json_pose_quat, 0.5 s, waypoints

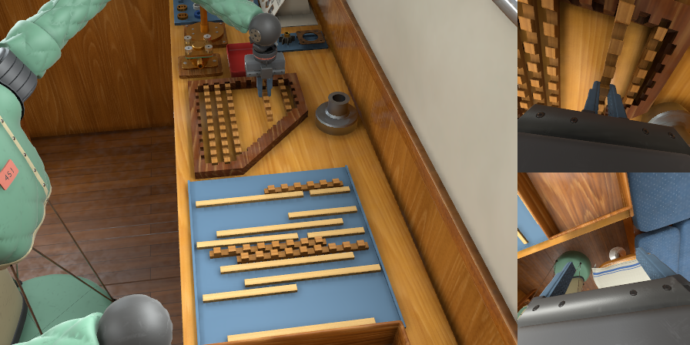R 567 -609 1074, 0 0 -100, 0 -100 0, 110. L 755 388 902, 0 0 -100, 99 11 0, 15. Base. Camera 706 -942 1871, 2 71 -70, 100 -2 0
{"right": {"position": [0.567, -0.609, 1.074], "rotation": [0.001, -1.000, 0.000, 0.001], "gripper": 0.110}, "left": {"position": [0.755, 0.388, 0.902], "rotation": [0.001, -0.667, -0.745, -0.001], "gripper": 0.015}, "base": [0.000, 0.000, 0.000]}

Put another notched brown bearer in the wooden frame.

{"right": {"position": [0.568, -0.609, 1.074]}, "left": {"position": [0.755, 0.386, 0.891], "rotation": [-0.002, -0.668, -0.745, 0.005], "gripper": 0.000}}
